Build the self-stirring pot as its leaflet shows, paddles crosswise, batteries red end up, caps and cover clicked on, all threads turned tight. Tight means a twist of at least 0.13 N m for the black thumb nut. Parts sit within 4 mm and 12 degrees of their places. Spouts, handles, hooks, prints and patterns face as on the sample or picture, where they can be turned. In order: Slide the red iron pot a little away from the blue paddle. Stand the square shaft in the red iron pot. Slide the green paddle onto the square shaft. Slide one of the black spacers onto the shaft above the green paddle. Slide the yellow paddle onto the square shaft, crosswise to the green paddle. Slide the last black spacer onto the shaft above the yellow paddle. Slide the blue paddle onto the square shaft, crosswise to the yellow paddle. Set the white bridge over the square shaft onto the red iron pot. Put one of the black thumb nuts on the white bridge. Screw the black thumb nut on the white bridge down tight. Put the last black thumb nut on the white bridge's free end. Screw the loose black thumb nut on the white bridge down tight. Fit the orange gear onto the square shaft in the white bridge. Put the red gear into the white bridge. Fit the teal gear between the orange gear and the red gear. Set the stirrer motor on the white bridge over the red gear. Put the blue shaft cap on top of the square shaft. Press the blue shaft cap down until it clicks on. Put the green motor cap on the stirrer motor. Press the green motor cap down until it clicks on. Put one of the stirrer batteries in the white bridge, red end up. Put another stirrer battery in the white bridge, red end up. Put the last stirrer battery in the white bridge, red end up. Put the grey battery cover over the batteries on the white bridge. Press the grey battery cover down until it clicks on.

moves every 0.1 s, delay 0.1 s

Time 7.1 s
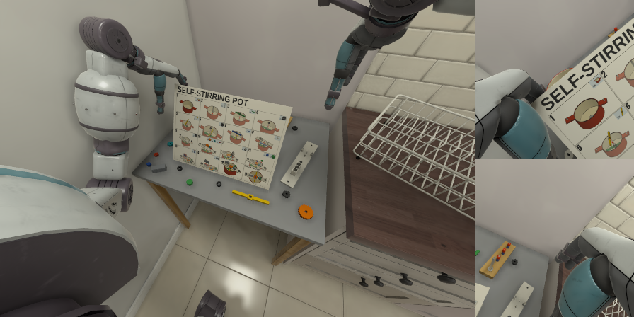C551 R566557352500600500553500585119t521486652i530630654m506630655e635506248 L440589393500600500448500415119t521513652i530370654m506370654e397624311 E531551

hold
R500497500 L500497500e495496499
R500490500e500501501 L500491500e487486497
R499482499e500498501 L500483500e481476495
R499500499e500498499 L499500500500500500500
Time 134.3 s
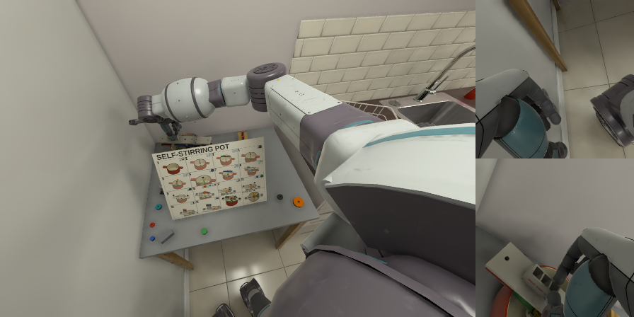C551 R423651409520598494498506600005t527539634i527573635m509556579e524566370 L449745204527589463553455428030t521467653i530417654m506417655e478627110 E464551

R500505500t500520489
R500499500
hold
hold
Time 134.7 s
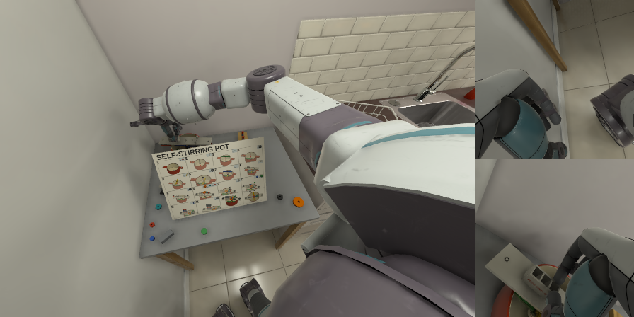C551 R423653409520598494498506600005t527539634i527573635m509556579e524567370 L449745204527589463553455428030t521467653i530417654m506417655e478627110 E464551

R500500499
hold
hold
hold
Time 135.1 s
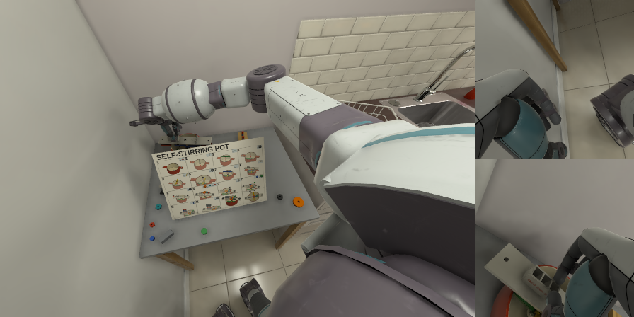C551 R423652409520598494498506600005t527539634i527573635m509556579e524566370 L449745204527589464553455428030t521467653i530417654m506417655e478627110 E464551

R500501500
R500503500500501499500
R501505500
R501507500500501500500
R501509500500501500500
R500500500
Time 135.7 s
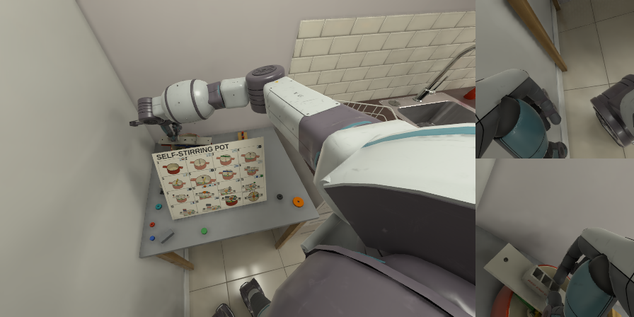C551 R423653410520598495499506600006t526538634i527573635m509556579e523567370 L449745205527589464553455428030t521467653i530417654m506417655e478627111 E464551

Rt500521489i504482490
hold
hold
hold
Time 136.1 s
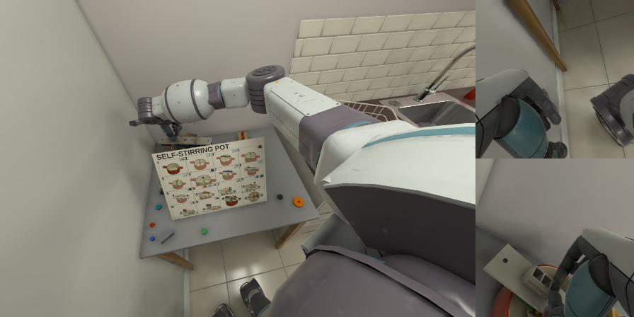C551 R423652409520598494500506600006t526538633i527573635m509556579e523567370 L449745204527589463553455428030t521467653i530417654m506417655e478627110 E464551

hold
R500499500
R500497500
R500494500
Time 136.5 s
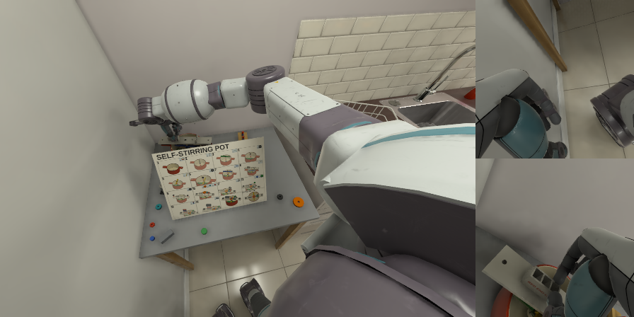C551 R423652409520598494500506600006t525538633i527573635m509556579e523567370 L449745204527589464553455428030t521467653i530417654m506417655e478627110 E464551

R500492500
R500494499501501499500
R500497498503505499500
R500500498504506499500
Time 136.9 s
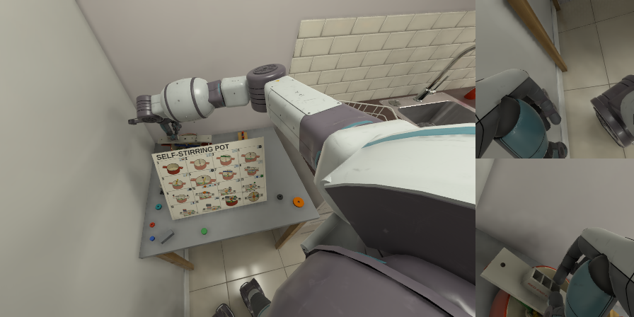C551 R423650409520598495500505600006t524539633i527573636m509556579e523566370 L449745204527589464553455428030t521467653i530417654m506417655e478627110 E464551

R500503499
R499505499
R500505500500500500500
R500505500
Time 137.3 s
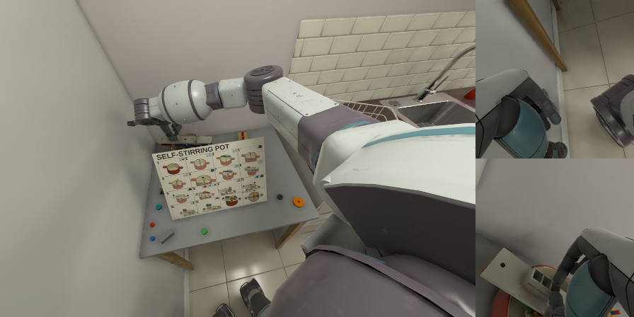C551 R423651409521598497506502600006t524539633i527573636m509556579e522567369 L449745204527589464553455428030t521467653i530417654m506417655e478627110 E464551

R500505500
R500505499
R500499500
R500499500 L500500500
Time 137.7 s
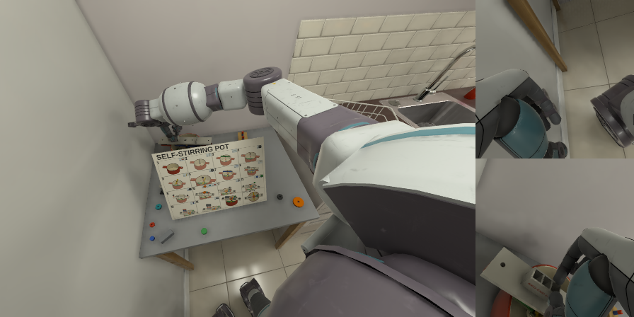C551 R423653409520598497506502600006t524539633i527573636m509556579e521568369 L449745204527589464553455428030t521467653i530417654m506417655e478627110 E464551

hold
hold
Rt501520490
hold
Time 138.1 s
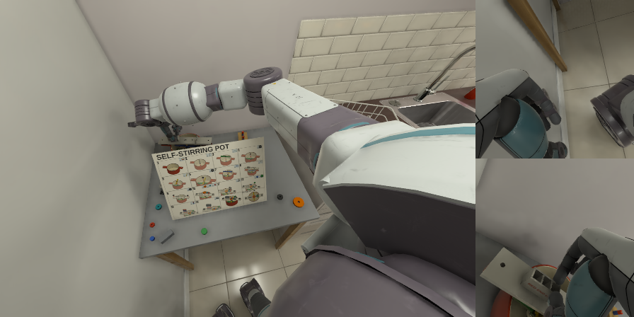C551 R423652409520598497506502600005t524539633i527573636m509556579e522568369 L449745204527589463553455428030t521467653i530417654m506417655e478627110 E464551

hold
R500498499
R500495499
R500493500
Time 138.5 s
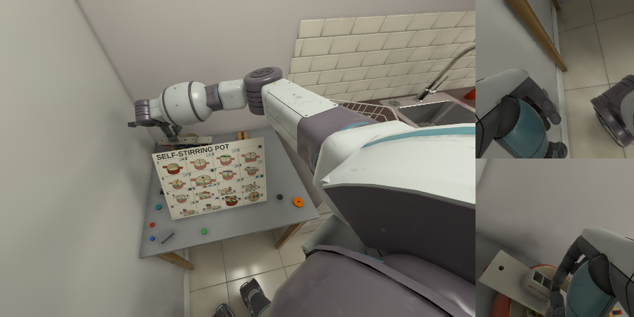C551 R423652409520598497506502600005t523539633i527573636m509556579e522568369 L449745204527589464553455428030t521467653i530417654m506417655e478627110 E464551

R500493500500501500500
R501496500503504499500
R502499501506507499500
R501502501505506499500
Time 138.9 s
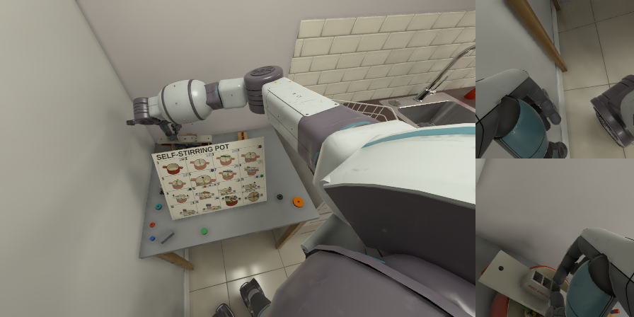C551 R423650409520598498508500600005t523539633i527573636m509556579e521567369 L449745204527589464553455428030t521467653i530417654m506417655e478627110 E464551

R501504501
R500505500
R500506500
R500505500
